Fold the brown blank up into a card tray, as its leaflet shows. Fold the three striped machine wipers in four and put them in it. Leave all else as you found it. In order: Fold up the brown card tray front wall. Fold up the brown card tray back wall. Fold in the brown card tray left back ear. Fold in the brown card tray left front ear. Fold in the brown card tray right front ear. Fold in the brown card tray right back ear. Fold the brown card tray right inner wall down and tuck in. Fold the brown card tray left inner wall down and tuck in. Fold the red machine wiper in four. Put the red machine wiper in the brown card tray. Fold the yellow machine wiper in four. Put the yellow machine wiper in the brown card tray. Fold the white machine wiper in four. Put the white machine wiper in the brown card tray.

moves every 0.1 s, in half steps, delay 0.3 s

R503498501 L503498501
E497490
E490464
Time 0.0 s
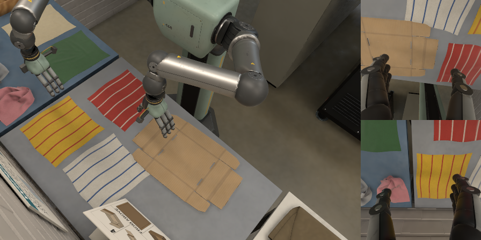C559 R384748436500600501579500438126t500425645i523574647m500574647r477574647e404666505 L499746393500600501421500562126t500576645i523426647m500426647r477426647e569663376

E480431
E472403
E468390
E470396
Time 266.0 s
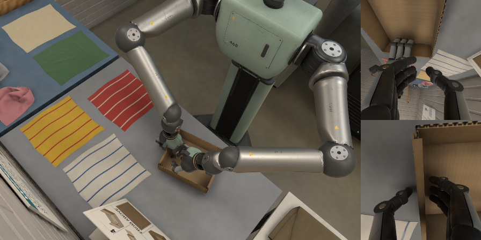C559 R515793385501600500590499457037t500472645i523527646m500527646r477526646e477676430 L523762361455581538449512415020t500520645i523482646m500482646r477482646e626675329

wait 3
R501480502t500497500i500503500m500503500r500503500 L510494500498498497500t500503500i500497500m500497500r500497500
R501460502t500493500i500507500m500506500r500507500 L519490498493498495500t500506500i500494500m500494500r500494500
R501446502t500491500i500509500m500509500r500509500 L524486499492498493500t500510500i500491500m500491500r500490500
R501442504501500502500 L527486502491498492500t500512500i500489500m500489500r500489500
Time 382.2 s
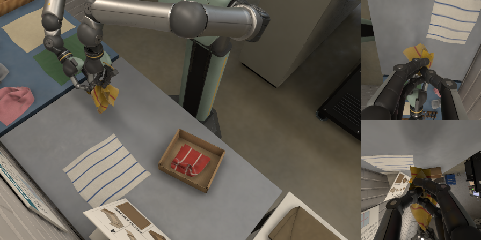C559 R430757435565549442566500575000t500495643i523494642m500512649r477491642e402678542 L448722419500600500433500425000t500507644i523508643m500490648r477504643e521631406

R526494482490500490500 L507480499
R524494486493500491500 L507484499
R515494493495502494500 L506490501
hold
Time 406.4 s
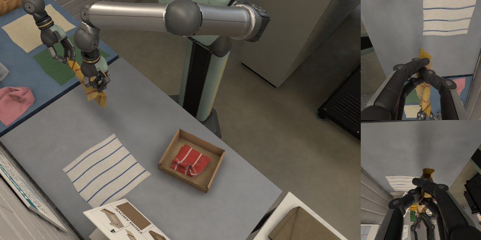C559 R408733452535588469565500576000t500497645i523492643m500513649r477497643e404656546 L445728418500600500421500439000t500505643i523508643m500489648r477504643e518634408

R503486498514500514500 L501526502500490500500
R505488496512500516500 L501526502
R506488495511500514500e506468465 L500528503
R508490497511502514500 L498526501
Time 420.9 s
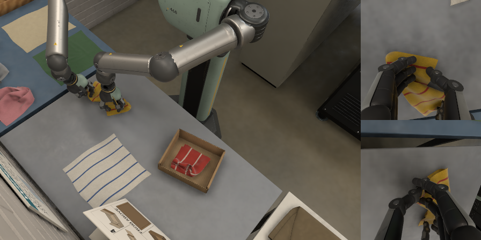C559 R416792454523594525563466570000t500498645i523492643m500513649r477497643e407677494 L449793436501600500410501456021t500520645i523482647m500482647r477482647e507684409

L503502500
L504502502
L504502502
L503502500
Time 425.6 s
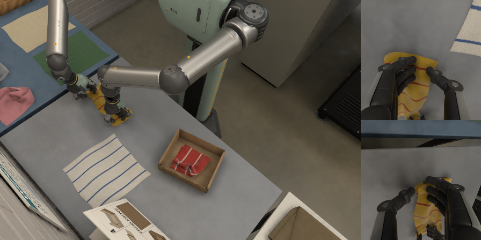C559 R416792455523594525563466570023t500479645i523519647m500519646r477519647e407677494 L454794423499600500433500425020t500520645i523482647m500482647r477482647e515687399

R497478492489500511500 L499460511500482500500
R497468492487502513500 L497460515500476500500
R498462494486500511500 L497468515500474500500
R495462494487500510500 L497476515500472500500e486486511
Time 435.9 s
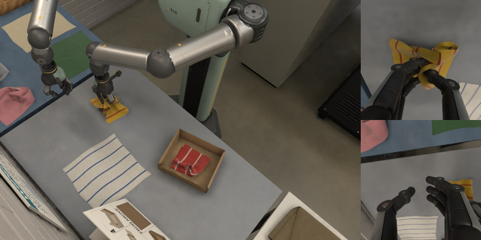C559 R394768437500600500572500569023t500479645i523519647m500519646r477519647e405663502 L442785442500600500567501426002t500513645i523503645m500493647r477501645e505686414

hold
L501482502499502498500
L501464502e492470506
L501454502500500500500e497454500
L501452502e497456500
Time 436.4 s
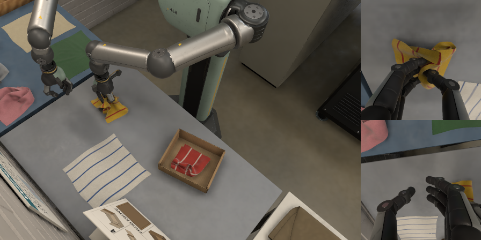C559 R394768437500600500572500569023t500479645i523519647m500519646r477519647e405663502 L443784442500600500567500426002t500513645i523503645m500493647r477501645e505685413

L503450500e497458500
L504450502e497456500
L503450500e498450501
L504452499500498500500e499452506
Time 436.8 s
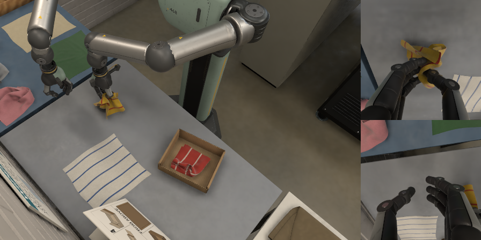C559 R394768437500600500572500569023t500479645i523519647m500519646r477519647e405663502 L442774442500600500567500426002t500513645i523503645m500493647r477501645e504677413

L509454495500496500500e506458495
L517456489500494500500e510474487
L520460487500494500500e514478482
L520468487500494500500e513474484
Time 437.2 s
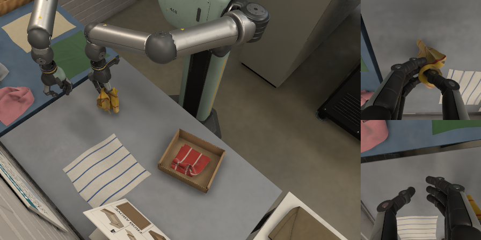C559 R394768437500600500572500569023t500479645i523519647m500519646r477519647e405663502 L442764442500600500568500426002t500512645i523503645m500493647r477501645e504666413

L515482493e506480495
Le502496499
hold
L503500500
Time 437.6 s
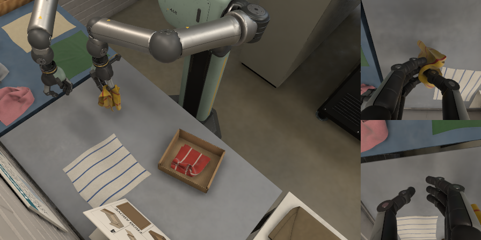C559 R394768437500600500572500569023t500479645i523519647m500519646r477519647e405663502 L446757439500600500571500429002t500512645i523503645m500493647r477501645e508660409

hold
hold
hold
hold
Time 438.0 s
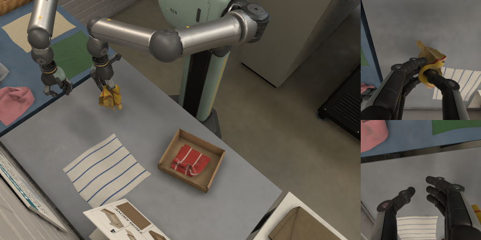C559 R394768437500600500572500569023t500479645i523519647m500519646r477519647e405663503 L446757439500600500571500429002t500512645i523503645m500493647r477501645e508659408

Li500496500r500496500
L503498500
Li500496500r500496500
Li500496500r500496500
Li500496500r500495500
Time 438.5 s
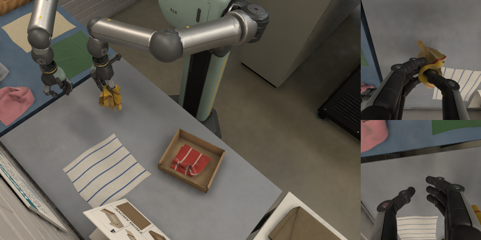C559 R394768437500600500572500569023t500479645i523519647m500519646r477519647e405663502 L446757439500600500571500429002t500512645i523502645m500493647r477501645e508659408

Li500495500r500495500
Li500495501r500494501
Li500494501r500494501
Li500493502
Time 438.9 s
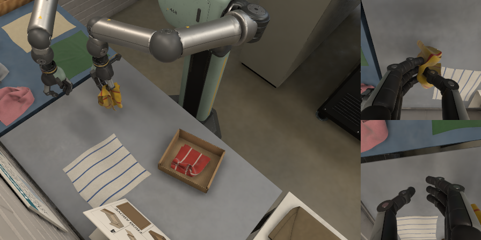C559 R394768437500600500572500569023t500479645i523519647m500519646r477519647e405663502 L446757439501600500571500429001t500510644i523497645m500492648r477494646e508659408

Li500495501
hold
hold
hold
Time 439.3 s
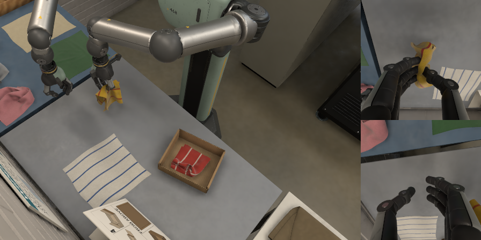C559 R394768437500600500572500569023t500479645i523519647m500519646r477519647e405663502 L446757439500600500571499429000t500509644i523490646m500491648r477488646e508659408

hold
hold
hold
hold
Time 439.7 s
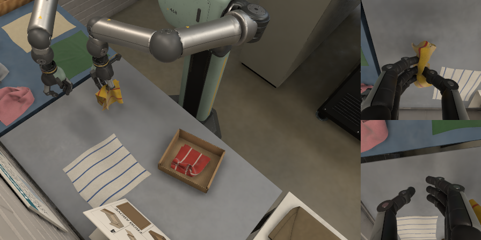C559 R394768437500600500572500569023t500479645i523519647m500519646r477519647e405663502 L446757439500600500571499429000t500509643i523487647m500491648r477487647e508659408

hold
hold
hold
hold
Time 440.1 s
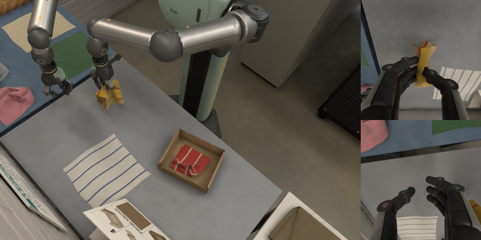C559 R394768437500600500572500569023t500479645i523519647m500519646r477519647e405663502 L446757439500600500571499429000t500509643i523487647m500491648r477487647e508659408

R504496502498500497500t500498500i500503500m500503500r500503500 L504494499500506500500
R507494502493498495500t500494500i500506500m500506500r500506500 L505490496500512500500
R507492502492498493500t500491500i500509500m500509500r500509500 L506488495500514500500
R505492503492500493500t500489500i500511500m500511500r500511500 L506488495500516500500
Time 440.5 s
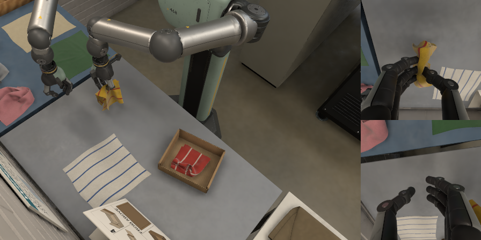C559 R394768437500600500572500569023t500479645i523519647m500519646r477519647e405663502 L446757439500600500571499429000t500509643i523487647m500491648r477487647e508659408

R507492502491500492500t500491500i500509500m500509500r500509500 L505488493500518500500
R508492504490498490500 L505486493500520500500
R510490503489498489500 L507484492500522500500
R510490503489498489500 L507484492500524500500
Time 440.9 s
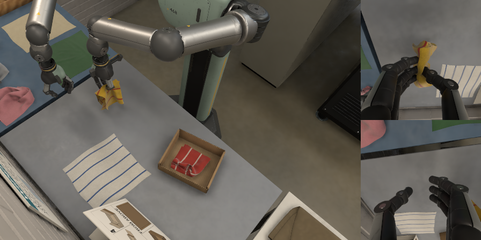C559 R395767437505600496572500570038t500472645i523527647m500527646r477527647e403664507 L446755438501600500563499422000t500509643i523487647m500491648r477487647e509657408

R511490504487498487500 L505482491500524500500
R511490504487498487500 L507482492500526500500
R511490504486498486500 L508482491500528500500
R512490503486498486500 L508482491500530500500
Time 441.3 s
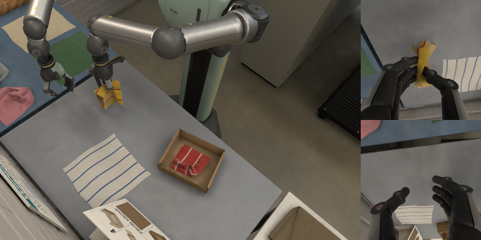C559 R396766438513598488571499571049t500466645i523533647m500533646r477533647e402665513 L447752436501600500549499413000t500509643i523487647m500491648r477487647e510654407

R514490502485498484500 L507480489500530500500e505476503
R514490502485498484500 L507480489500530500500
R514490504485498484500 L507480489501530502500
R515490503485498484500 L509482488500532500500
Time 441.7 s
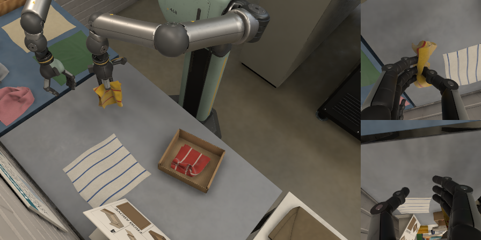C559 R398764438523595478570499572049t500466645i523533647m500533646r477533647e401667521 L448748434500600500530499405000t500509643i523487647m500491648r477487647e512650406

R517490502485498484500 L507482489500534500500
R517490502482498484500 L507482489500534500500
R517490502482498484500 L506482488500534500500
R518492504484498482500 L507482489502534499500
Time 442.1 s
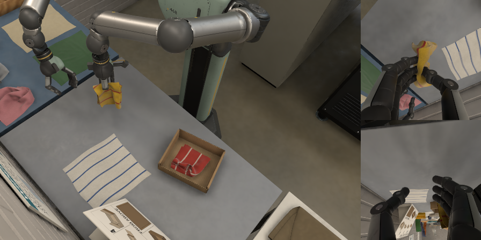C559 R401762438535588469568499573049t500466645i523533647m500533646r477533647e401669527 L449744432500600500508500400000t500508643i523487647m500491648r477487647e514645406

R517492502484498482500 L509482488500534500500
R518492504482498481500 L507482487500534500500
R520490502481498482500 L507484489500534500500
R520492502482498481500 L506484488500536500500
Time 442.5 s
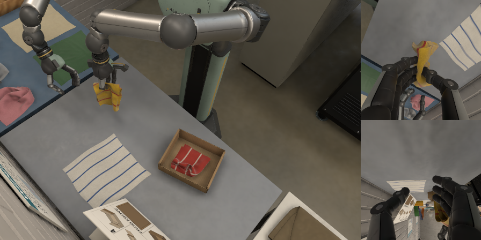C559 R404760438545580460567500574049t500466645i523533647m500533646r477533647e401673533 L449741430500600500485500401000t500508643i523487647m500491648r477487647e516641405

R521492501485498481500 L507484489500536500500e506478508
R520492500484498482500 L507484489500534500500
R523494500484498482500 L507484489500532500500
R523494500485500481500 L507484487500534500500
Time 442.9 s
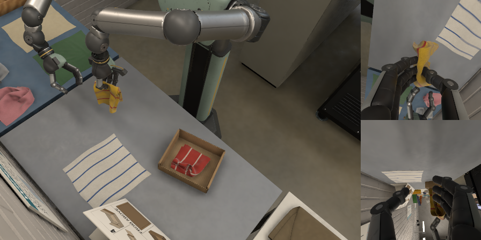C559 R409759438557565450566500575049t500466645i523533647m500533646r477533647e401677538 L450738427500600500456500410000t500508643i523487647m500491648r477487647e518637406

R522492498485500481500 L506486488500534500500
R523494500484498482500 L505486491500532500500
R523494500484498482500 L507486489500532500500
R523494500485500484500 L507488489500530500500
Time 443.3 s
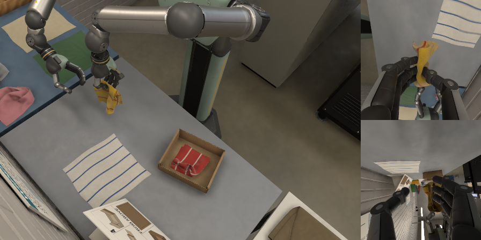C559 R413757438566551444565499576049t500466645i523533647m500533646r477533647e402681541 L451735424500600500435500424000t500508643i523487647m500491648r477487647e520633406

R524494499486500486500 L505488491500530500500
R523494497486498486500 L505488491500530500500
R523496497488498484500 L505490491500528500500
R523496497488498484500 L507490492501526502500
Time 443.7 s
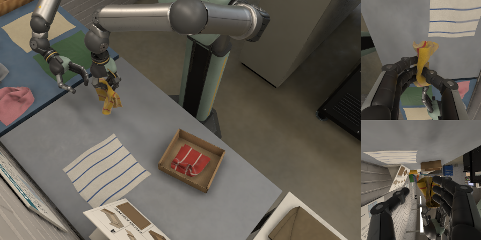C559 R417756438572535440564500576049t500466645i523533647m500533646r477533647e403686542 L452732422500600500419500442000t500508643i523487647m500491648r477487647e521630407

R522496498488500484500 L505490493501526502500
R522496498487500487500 L507492492500524500500
R522496498489500489500 L505492493500522500500
R519496498491500489500 L505492493500520500500
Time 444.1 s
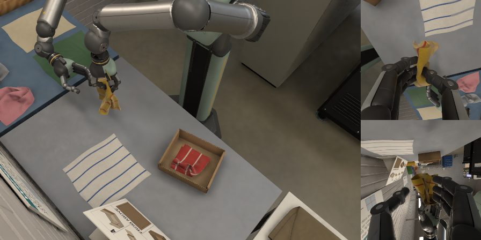C559 R422755437576521438563500577049t500466645i523533647m500533646r477533647e404692542 L452730420500600500408500460000t500508643i523487647m500491648r477487647e523627408

R516496498491498489500 L505494493498518501500
R516496498493498491500 L503494495498518501500
R514498499494500492500 L505494496500516500500
R513498500492500493500 L505494496500512500500
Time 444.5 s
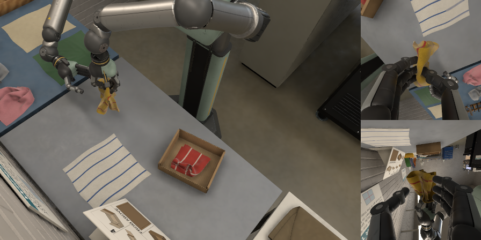C559 R425754436577510437563500578049t500466645i523533647m500533646r477533647e406697543 L452729418500600501403500475000t500508643i523487647m500491648r477487647e524625408

R508498501 L503496498500506500500
hold
hold
hold
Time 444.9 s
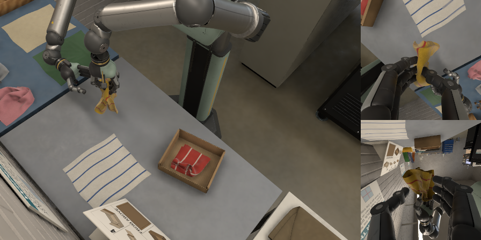C559 R428754436578501438562500578049t500466645i523533647m500533646r477533647e407701542 L453728417500600500401500488000t500508643i523487647m500491648r477487647e524624409

hold
hold
hold
hold
